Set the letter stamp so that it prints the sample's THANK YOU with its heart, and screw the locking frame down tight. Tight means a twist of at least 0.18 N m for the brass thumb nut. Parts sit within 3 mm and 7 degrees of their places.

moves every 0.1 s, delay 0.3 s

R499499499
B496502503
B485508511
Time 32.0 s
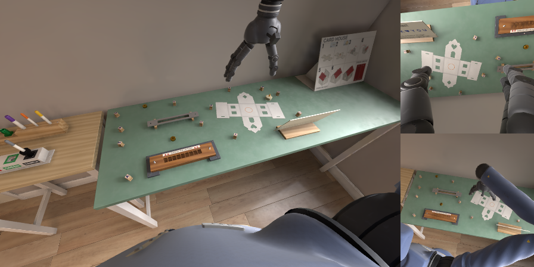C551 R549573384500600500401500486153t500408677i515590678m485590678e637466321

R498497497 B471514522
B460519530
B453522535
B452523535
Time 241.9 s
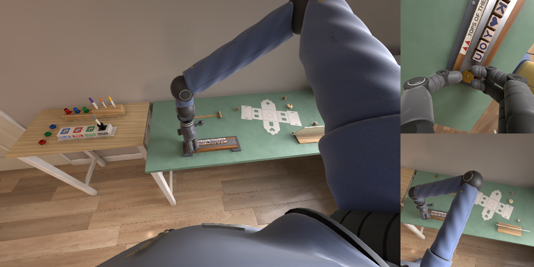C551 R485666363500600500536500407016t500478659i515515660m485517660e576524379

R500499499500549500500m500488493e509513501
R500499498500547499500t500514492i500489494m500486492
R500499498501544499500
R500499499501527500500
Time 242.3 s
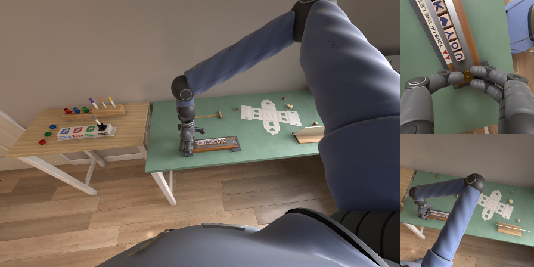C551 R486666363500600500463500407013t500481658i515515660m485518661e579529379

R499499499500509500500
hold
R499499499
R499499499500501500500t500511495i500491496m500489495
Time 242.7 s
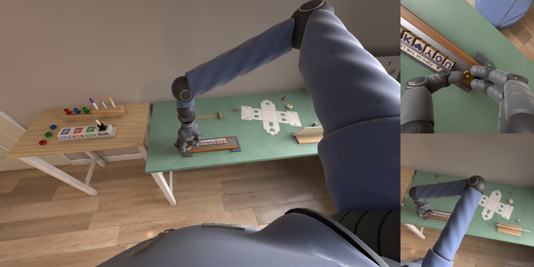C551 R486667362500600500422500437013t500481658i515515660m485518661e581534380

R499499499500505500500t500504498i500497498m500496498
R500500499500505500500t500499500i500501500m500501500
R499500499501487500500t500498500i500502500m500502500e496495499
R499499499501465499500t500497500i500503500m500503500
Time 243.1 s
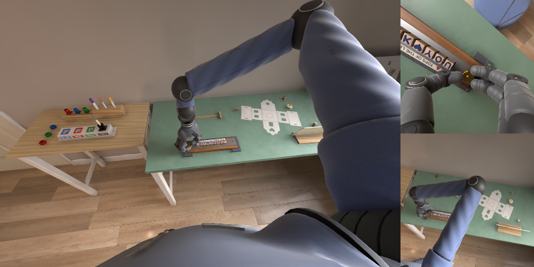C551 R486667362500600500421500438013t500481658i515515660m485518661e581535380

R499499499500455499500
R498499500500452500500e498490500
R498499500500452500500t500499500
R498499499500452500500t500501500i500502500e494488499
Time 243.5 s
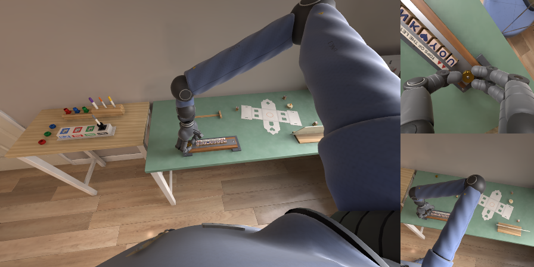C551 R486665362500600500444501417018t500478658i515518660m485520661e580531379

R499500499500452500500t500501500m500499500
R499498499500451500500t500501500
R499498498499451500500e496490499
R499499498500467500500i500495500m500494499
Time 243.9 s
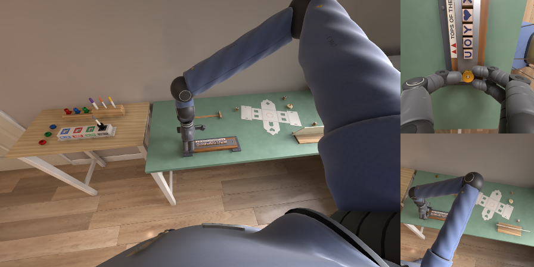C551 R485666363500600500514500401020t500478658i515519660m485521660e577527379

R499499499500505500500
R499499499500536500500i500495500e507510501
R500499500500548500500i500501500m500500501
R500499499501549500500t500505498i500497498m500497498
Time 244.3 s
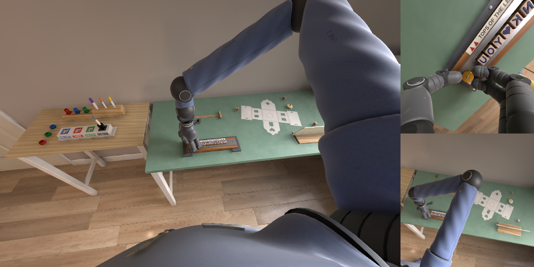C551 R485666363500600500563500422018t500478658i515518660m485518660e574522379

R500500499500548500500t500510495i500493496m500492495e509513501
R500499499500547499500t500514492i500489494m500487493
R500499499500547499500t500513493
R500499498501547500500t500512494i500490495e507513500
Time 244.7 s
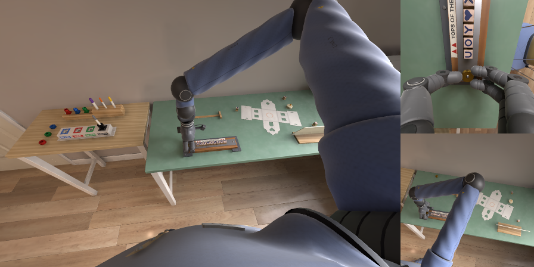C551 R485666362500600500498500400015t500479658i515516660m485517660e578528379

R500499498501544500500t500510496i500491496m500489495
R500499499500527500500t500511495m500487494
R499500500t500512494i500492496m500485492
R499500500500502499500t500513494i500492495m500483491
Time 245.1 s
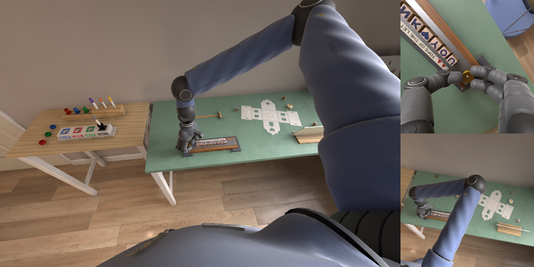C551 R486666362500600500433500426013t500481657i515514659m485518660e580532379

hold
hold
R499499499
hold
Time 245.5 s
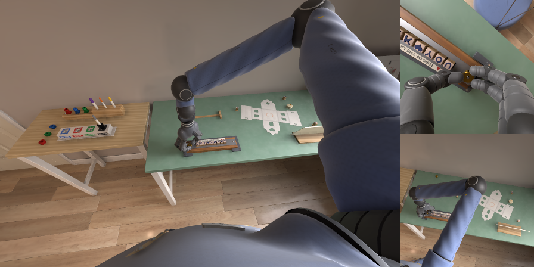C551 R486666362500600500422500437013t500481657i515513660m485519661e581534380

hold
hold
R499499499500500500500
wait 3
Rt500511494m500484491
Rt500506498i500496498m500492496
Rt500499500i500501500m500500501
Rt500498500i500502500m500502500
Rt500497500i500503500m500503500
Rt500497500i500504500m500504500
hold
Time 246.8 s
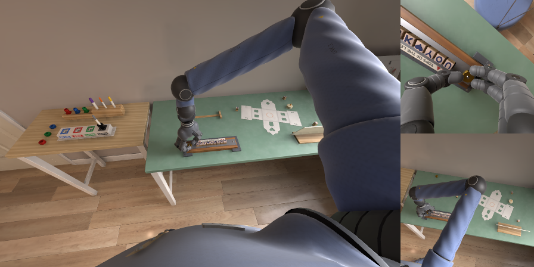C551 R486665362500600500422500437014t500481658i515514660m485519662e581533380

Rt500499500i500504500m500501500
Ri500504500m500499499
R499499500500489500500t500500501
R498500501500473500500m500499499
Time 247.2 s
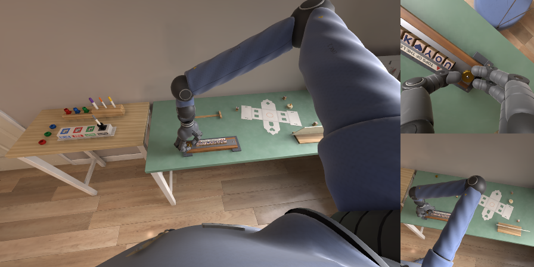C551 R486666362500600500422500437020t500477657i515518660m485523662e581533379

R497500501500463500500m500499499e496493500
R497499500500459500500t500501500i500499500m500498499
R497498500500470500500t500505500i500495500m500495500
R498499499500487500500m500495500
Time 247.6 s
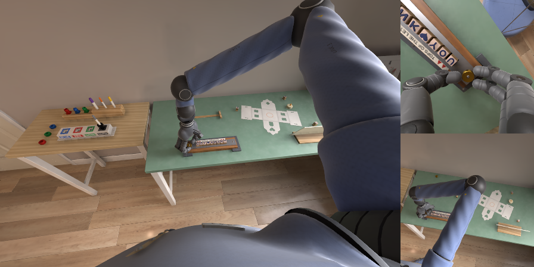C551 R485666363500600500442500419022t500477658i515521660m485522661e580533379

Rt500501500i500499500m500495500
Rt500498500i500501500m500495500
Rm500495500
Rt500503498i500496498m500498498
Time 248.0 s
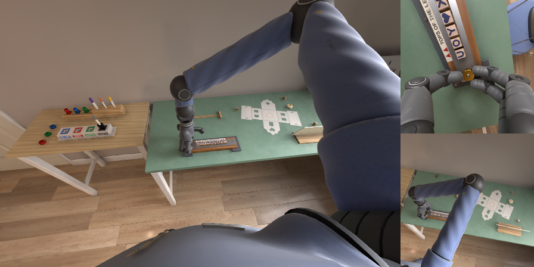C551 R485666363500600500474500403016t500480659i515519661m485517660e578530379

Rt500510495i500492496m500495496
Rt500509496
R500499499500503500500t500509496i500491496m500494497
R500499499500507500500t500509496
R500499499501511500500t500510496i500489496m500493497
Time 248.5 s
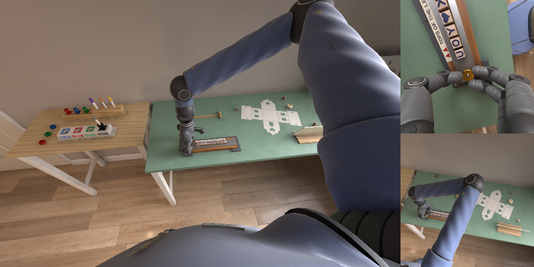C551 R485666363500600500473500404013t500480658i515519660m485514659e578530379

R500499499501515500500t500510495i500489495m500492496e504502500
R500499500500516500500t500512494i500488494m500490495
R499500500500516500500t500513493m500488494
R499500500500514500500i500487493
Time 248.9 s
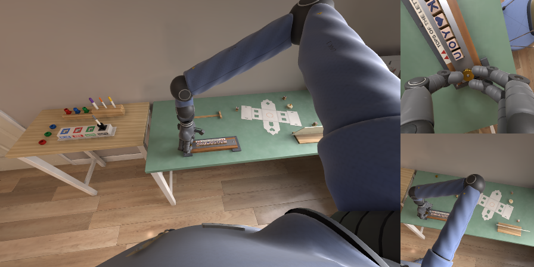C551 R485666363500600500461500408013t500481658i515518660m485514660e579531380

R499499500500510500500
R499500500500506500500
hold
R499500500501502500500
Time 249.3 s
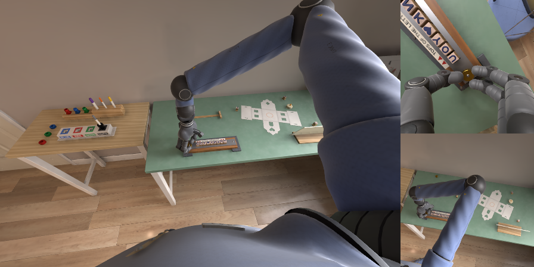C551 R485666363500600500443500418013t500481658i515518661m485515660e580532380

hold
R499499499500500500500
hold
hold
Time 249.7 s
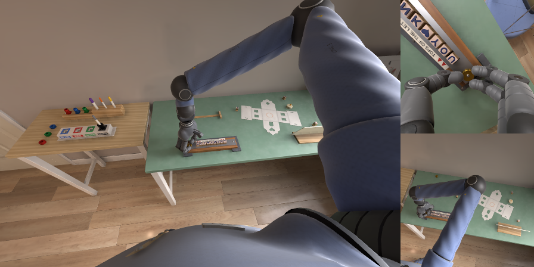C551 R485666363500600500440500420013t500481658i515518661m485515660e580533380

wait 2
Rt500508496i500493496m500493496
Rt500501500i500499500m500499500
Rt500499500i500501500m500501500
Rt500497500i500503500m500503500
Rt500496500i500504500m500505500
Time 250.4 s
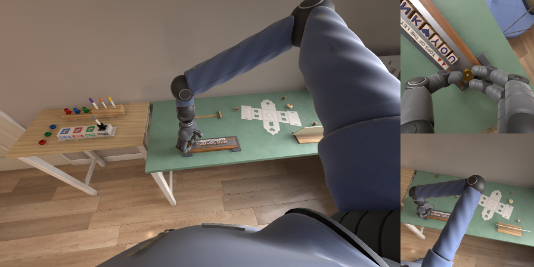C551 R485666363500600500441500419013t500481658i515518661m485515660e580533380

Ri500504500m500504500
Rt500498500i500502500m500503500
Rm500503500
R500498499t500500501
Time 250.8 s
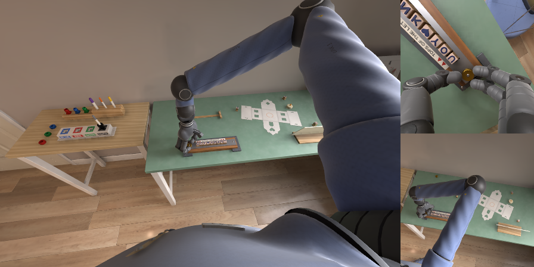C551 R485666363500600500440500420020t500477658i515521661m485518660e580533379

R500496499
R499492500500501499500t500501500i500499499
R499485500
R498482505t500497500i500503500m500503500
R497483514500501500500t500497500i500503500
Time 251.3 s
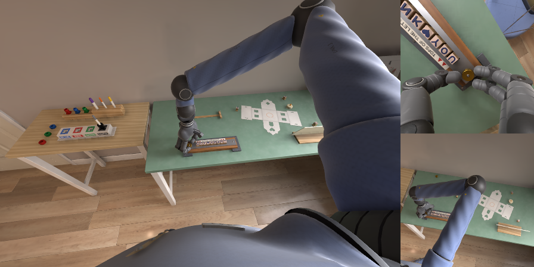C551 R485665363500600500440500420023t500476659i515522661m485522660e581532379

R494488527500502500500
R491494542500503500500e498496500
R490498554500504500500e493499501
R489499559501504500500e490503502
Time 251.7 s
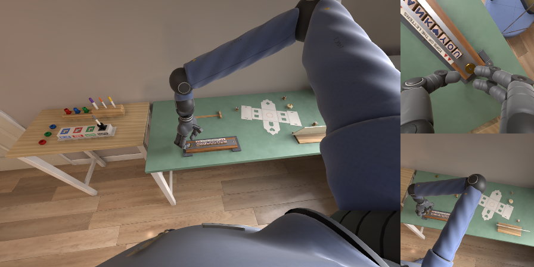C551 R485659366500600500439500421027t500475659i515524660m485524660e581528379

R489499561501504500500e488503502
R489499561501504500500e482504503
R488499562501504500500e477507504
R488499562502504500500e475508504
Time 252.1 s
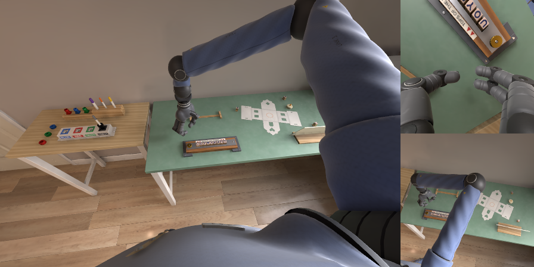C551 R481658388500600499435500424028t500474659i515525660m485525661e578528379

R489500561502504500500e470510504
R489501561501504500500e466509503
R489504562501505500500
R489509561502505500500
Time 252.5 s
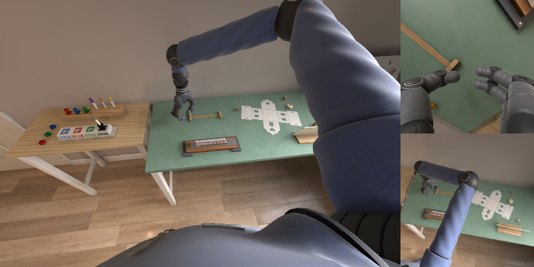C551 R476658416500600499430499428028t500474659i515525660m485525661e569529380

R489512556502504500500
R490513549502503500500
R493511536
R495506520502501499500
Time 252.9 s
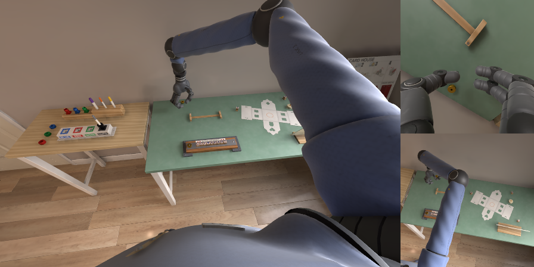C551 R472660444500600498426499433028t500474659i515525660m485525661e552535381

R498502508
R499500502
hold
hold
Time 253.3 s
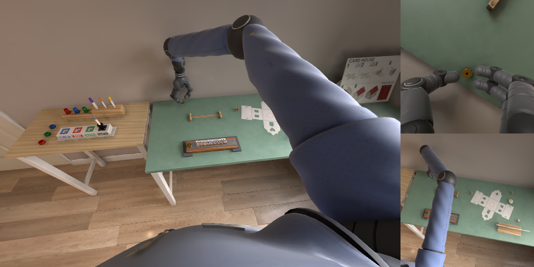C551 R469664460500600498423499436028t500474659i515525660m485525661e536543380

hold
hold
hold
hold
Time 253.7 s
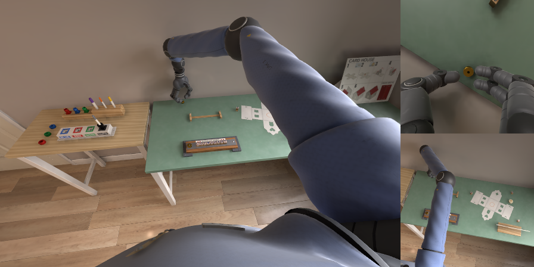C551 R469665461501600500423500436028t500474659i515525660m485525661e535544380

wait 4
R500500498
R499502499
R498503499
R498504499
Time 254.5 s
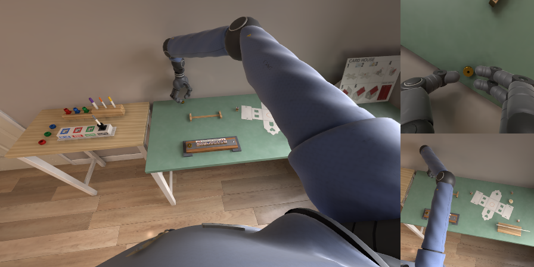C551 R469665461501600500423500436028t500474659i515525660m485525661e535544380

R499504499
R499504499
R499504499
R500505499
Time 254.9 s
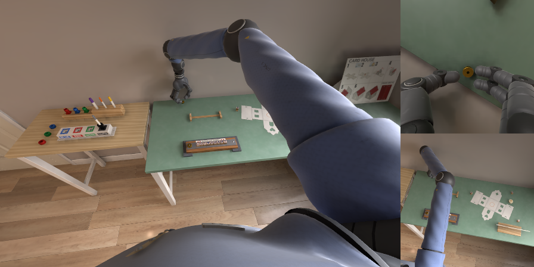C551 R468667462501600500423500436028t500474659i515525660m485525661e534545380

R500505499
R500503498
R500502498
R500502499
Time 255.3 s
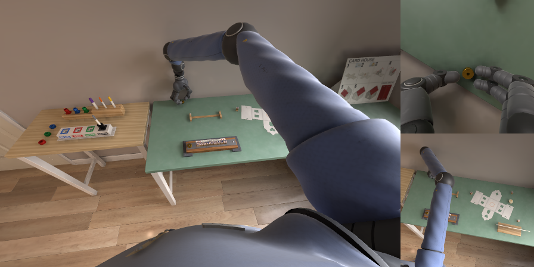C551 R468670462501600500423500436028t500474659i515525660m485525661e533547380

hold
R499501499
R500501498
R500501498
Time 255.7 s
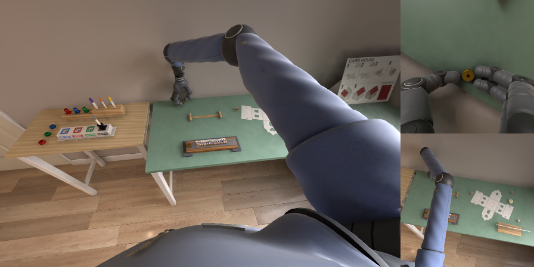C551 R468671462501600500423500436028t500474659i515525660m485525661e533549380

R500502498
R500498499
R500498499
hold
hold
